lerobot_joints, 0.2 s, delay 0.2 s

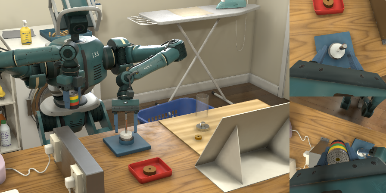R joints 119 38 -96 99 -65 99 -148, 432 -154 201, 0 -1 -100, -50 87 -1, 47. L joints 107 31 -107 114 68 -60 -111, 494 42 69, 51 -22 -83, -39 -92 0, 65. Torso joints 256. Base. Camera 2027 -637 902, -83 41 -38, 45 90 0
{"right_j1.pos": 119.5, "right_j2.pos": 37.9, "right_j3.pos": -96.0, "right_j4.pos": 98.8, "right_j5.pos": -65.4, "right_j6.pos": 98.9, "right_j7.pos": -148.4, "right_grip.pos": 43, "left_j1.pos": 107.4, "left_j2.pos": 30.9, "left_j3.pos": -107.5, "left_j4.pos": 114.0, "left_j5.pos": 68.4, "left_j6.pos": -60.5, "left_j7.pos": -111.3, "left_grip.pos": 59, "t1.pos": 256.5, "forward.pos": 0.0, "left.pos": 0.0, "turn_left.pos": 0.0}

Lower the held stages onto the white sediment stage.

{"right_j1.pos": 119.5, "right_j2.pos": 37.9, "right_j3.pos": -96.0, "right_j4.pos": 98.7, "right_j5.pos": -65.4, "right_j6.pos": 98.9, "right_j7.pos": -148.4, "right_grip.pos": 36, "left_j1.pos": 113.4, "left_j2.pos": 35.7, "left_j3.pos": -103.7, "left_j4.pos": 119.1, "left_j5.pos": 76.3, "left_j6.pos": -66.3, "left_j7.pos": -111.2, "left_grip.pos": 43, "t1.pos": 256.5, "forward.pos": -0.2, "left.pos": 0.1, "turn_left.pos": 0.0}
